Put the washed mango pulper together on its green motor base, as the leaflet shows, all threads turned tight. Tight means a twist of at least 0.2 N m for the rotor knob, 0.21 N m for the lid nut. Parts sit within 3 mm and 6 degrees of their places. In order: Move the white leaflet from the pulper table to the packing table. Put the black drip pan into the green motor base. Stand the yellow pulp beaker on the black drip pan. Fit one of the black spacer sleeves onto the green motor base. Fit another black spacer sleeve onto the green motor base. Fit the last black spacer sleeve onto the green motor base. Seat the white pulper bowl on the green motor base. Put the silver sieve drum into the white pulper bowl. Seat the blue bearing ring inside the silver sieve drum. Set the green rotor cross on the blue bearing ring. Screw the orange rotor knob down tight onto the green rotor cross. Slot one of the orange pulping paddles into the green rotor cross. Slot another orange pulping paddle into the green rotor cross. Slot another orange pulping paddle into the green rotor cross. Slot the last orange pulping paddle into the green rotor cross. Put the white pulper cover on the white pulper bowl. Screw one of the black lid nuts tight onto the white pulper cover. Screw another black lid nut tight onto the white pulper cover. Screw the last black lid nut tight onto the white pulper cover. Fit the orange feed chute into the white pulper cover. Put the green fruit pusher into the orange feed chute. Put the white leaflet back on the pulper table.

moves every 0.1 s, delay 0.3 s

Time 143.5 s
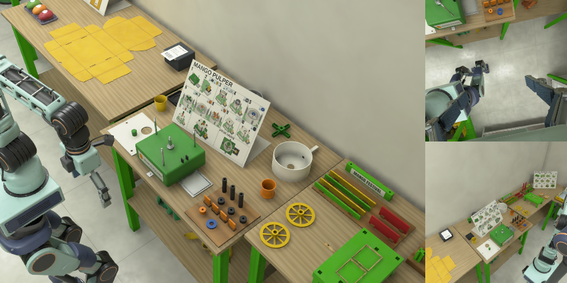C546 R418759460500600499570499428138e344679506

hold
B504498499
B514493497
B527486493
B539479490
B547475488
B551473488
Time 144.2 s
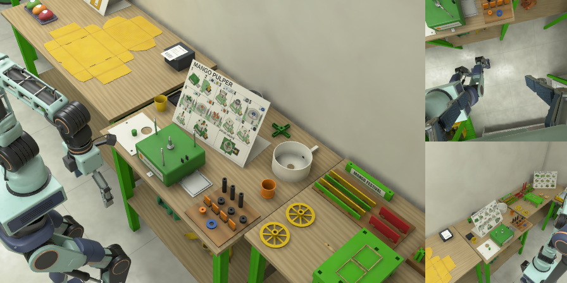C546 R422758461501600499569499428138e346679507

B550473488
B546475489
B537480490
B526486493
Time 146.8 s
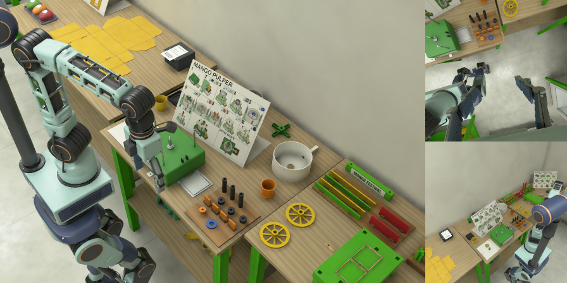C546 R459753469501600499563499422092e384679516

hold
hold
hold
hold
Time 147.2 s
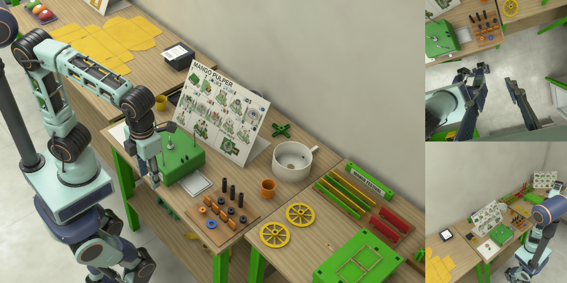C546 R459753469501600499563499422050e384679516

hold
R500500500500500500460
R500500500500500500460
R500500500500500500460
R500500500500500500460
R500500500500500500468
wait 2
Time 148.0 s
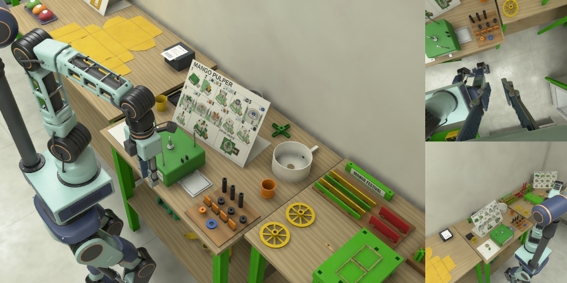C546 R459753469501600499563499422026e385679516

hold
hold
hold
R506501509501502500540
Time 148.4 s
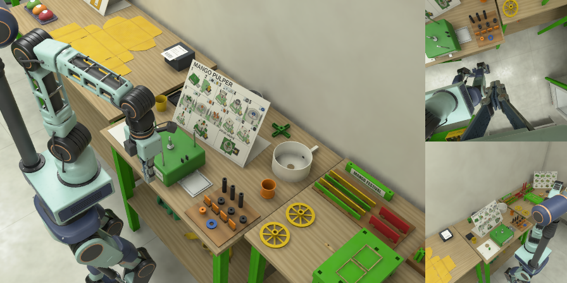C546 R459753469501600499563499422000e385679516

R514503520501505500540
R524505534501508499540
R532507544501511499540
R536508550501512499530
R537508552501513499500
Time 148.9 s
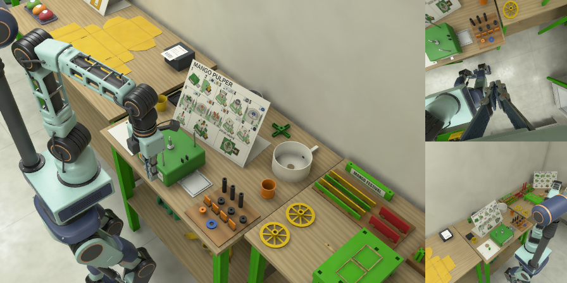C546 R462754473501600500560500420007e385679516

R535508552502513499500
R534508554502513499500
R532508555502514499500
R531508556502514498500
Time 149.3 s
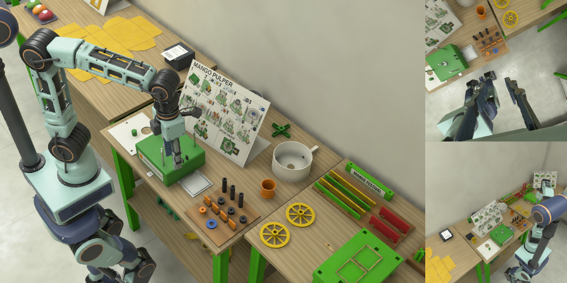C546 R476757494502600501545500411050e391679516

R529509557502514498500
R527510559503515499500
R525510561503516499500
R523509563503516498500
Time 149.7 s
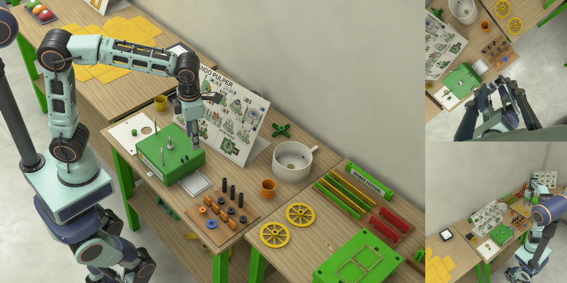C546 R490761518503600502526501404049e401679517

R521509565503516498500
R519510566503517499500
R517511566503517499500
R515510567503517499500
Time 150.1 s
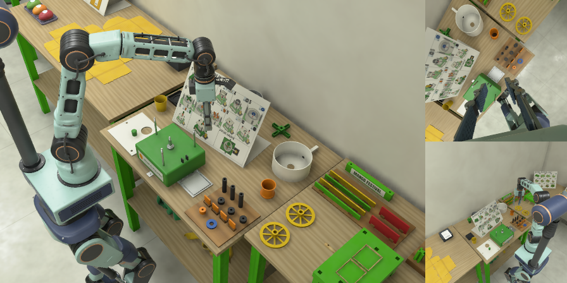C546 R501765544505600505503505400049e413682520

R513510567504517499500e526516523
R513510567504517499500
R513510566504517499500
R513510567504517499500
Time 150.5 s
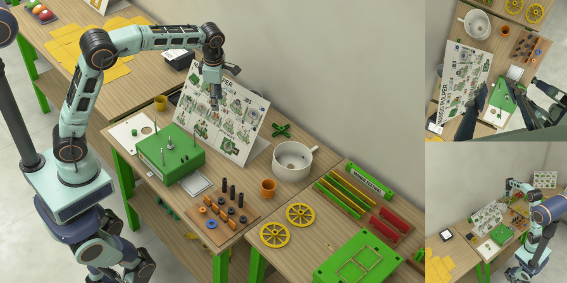C546 R508769573507600507478508403049e425688530

R513512567504517499500
R514516565503517499500
R512521557503514499500
R510526545503511499500
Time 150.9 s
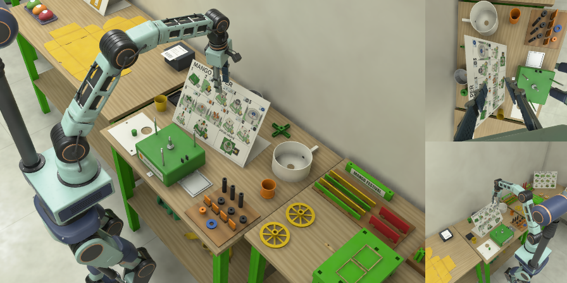C546 R513773603509599510454513412049e436698544

R507526527503507499500
R504523511502504499500
R502512501
R501503500
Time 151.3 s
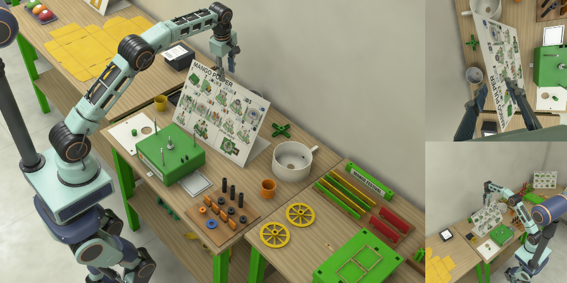C546 R517782628511599511436515425049e444714561

R501500500
hold
R500501500
R501508502
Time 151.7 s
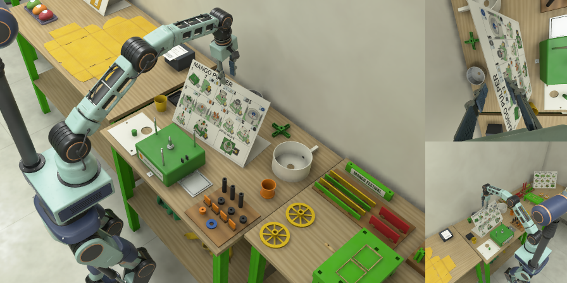C546 R518788631512599512434517427049e445716563

R501517504501499500500
R501524503
R500523500
R494512493499500501500
R487500485497500503500
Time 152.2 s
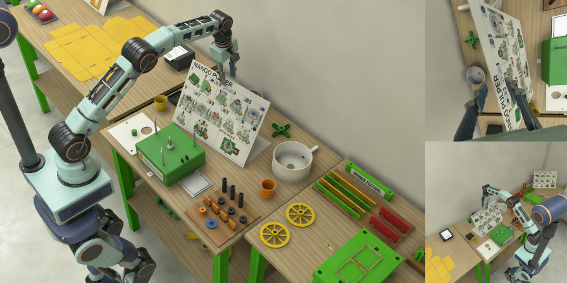C546 R518792632512598513434518427049e446717563

R483490481495500504500
R482488480494500505500
R482488481494500506500
R482487480493500507500
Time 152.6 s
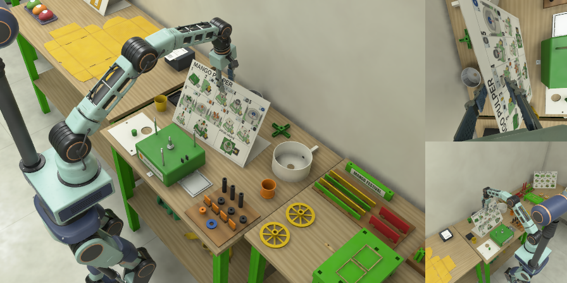C546 R516798629510599511434515426050e445715562

R482489480493500507500
R482491481493500506500
R483493482494501506500
R486495485495500505500
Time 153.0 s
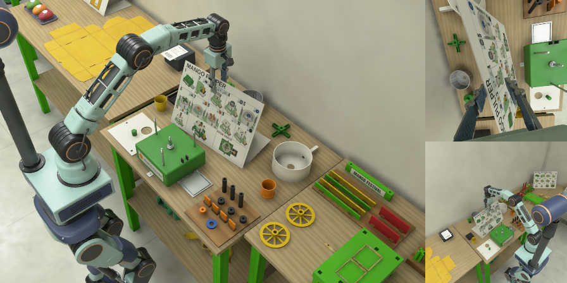C546 R508792620502600502433503425050e442711560

R492497491497500503500e501498496
hold
R500500499
R500501500499500500460
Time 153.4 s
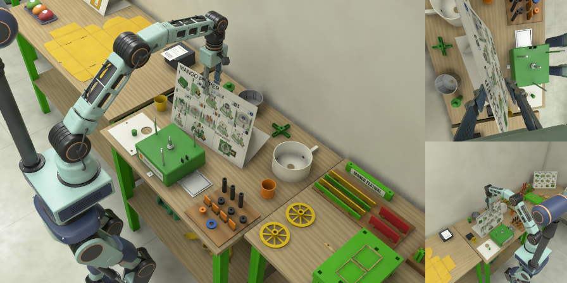C546 R501789613494600494433492426050e440708559

R500500500500500500460
R500500500500500500460
R500500500500500500463
hold
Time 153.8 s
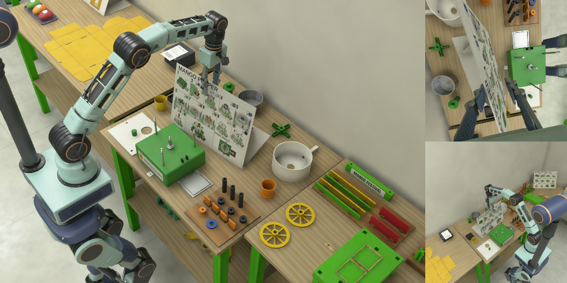C546 R500789612493600493433490426047e441708558

hold
hold
hold
hold
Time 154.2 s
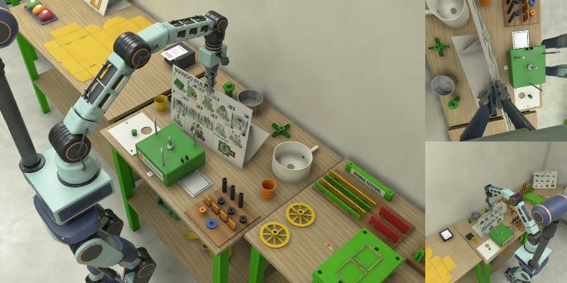C546 R500789612493599493433490426003e441708558

hold
R500488501
R499475501
R496460500
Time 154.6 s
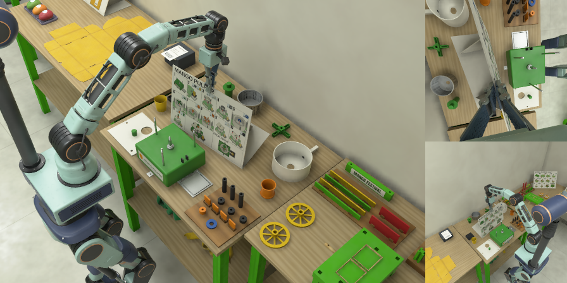C546 R500789612493599492434489426002e441709558

R491452499500499500500
R481451500500497500500
R471457500501496500500
R459467500501496500500
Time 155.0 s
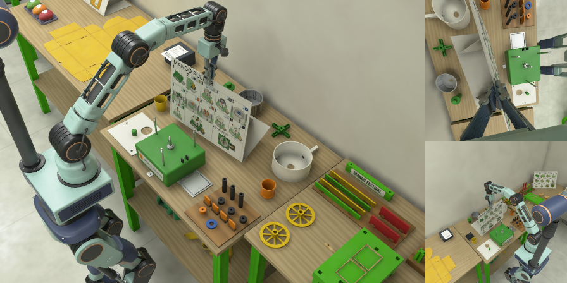C546 R499777612493599493433490426002e440707558

R452478501501495500500
R448487505500492500500
R448491509501490501500
R451492516501486501500
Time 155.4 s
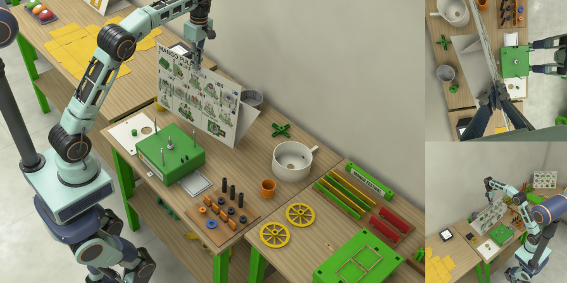C546 R485761612494600494438491422002e431698554

R454491523502482501500
R460491530502480501500
R465491534503478501500
R470491536503477501500
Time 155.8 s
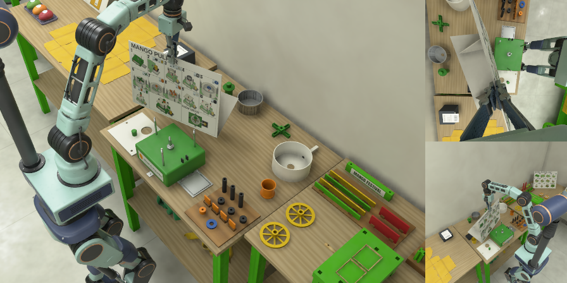C546 R463757617495600494453492412002e418690549

R472491537503477500500
R473492537503478500500
R473492537503478500500
R473493537503478500500
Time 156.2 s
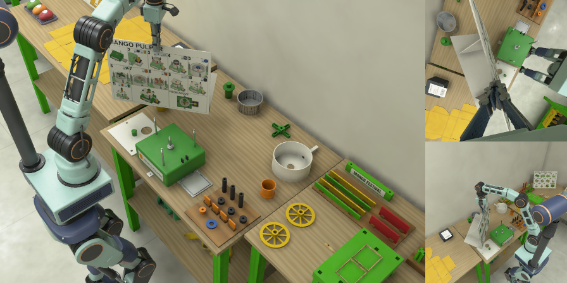C546 R448753632496600495485495401002e415691554

R473496536502477500500
R472500536502477500500
R473506537503477500500
R474515536503478500500
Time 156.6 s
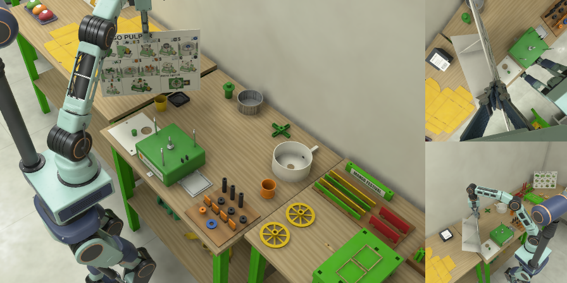C546 R436750647498600497519498402002e414697565

R475525533502480500500
R480536527501484499500
R485543520501488500500e502509507
R492543511501493501500e507503500
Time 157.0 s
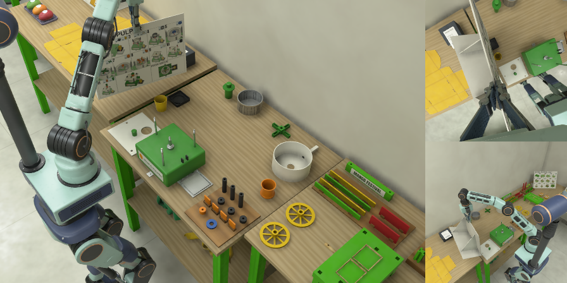C546 R424755663499600499552500414002e411707579

R497538504501497501500e507500497
R499527500
R500517499
R501507500
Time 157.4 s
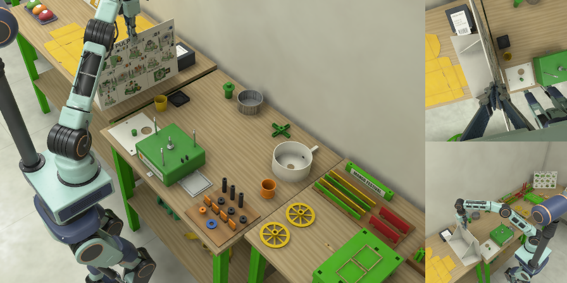C546 R419773671500600500565500424002e410712584

R500502500
hold
hold
hold
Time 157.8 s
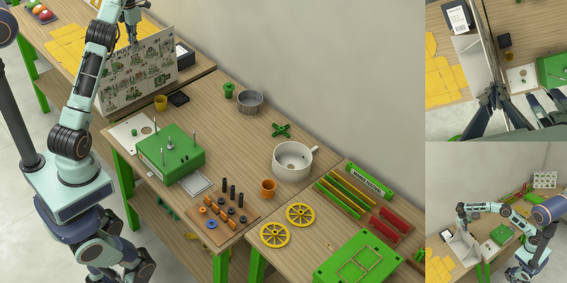C546 R419780671500600501565500424002e412712583

hold
hold
R499499499
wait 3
R499503499
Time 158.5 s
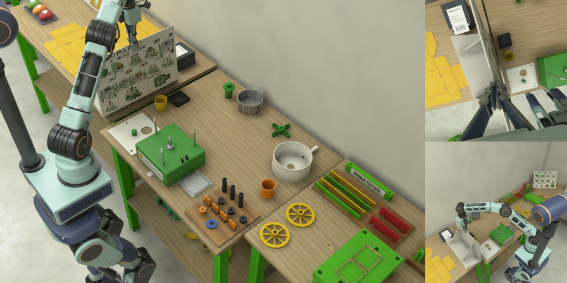C546 R418780671500600500565500424002e412712583

R498508499
R498509499
R499507499
R500504499500500500500
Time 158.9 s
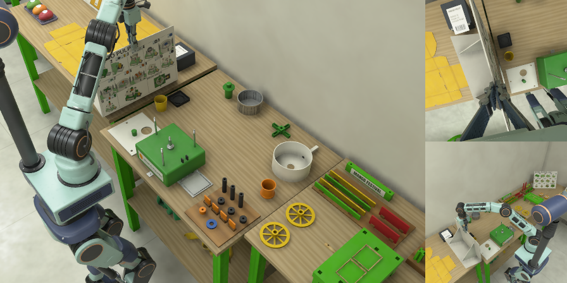C546 R418780671500600501565500424002e412712583

R500501500
hold
hold
R500502500500500500540
